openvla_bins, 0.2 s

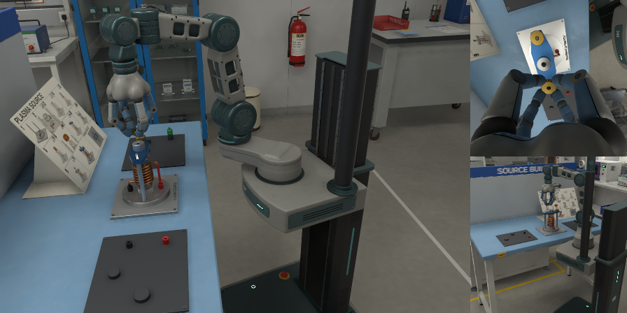R -271 -76 1061, 3 88 48, 62 36 -69, 24, tips 0 -21 157, 22 0 157, 0 22 157, -21 0 157. Base. Camera 1552, -3 -88 -47

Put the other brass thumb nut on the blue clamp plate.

128 142 119 127 108 117 14 128 128 128 128 128 128 128 128 128 128 128 128 128 128 128
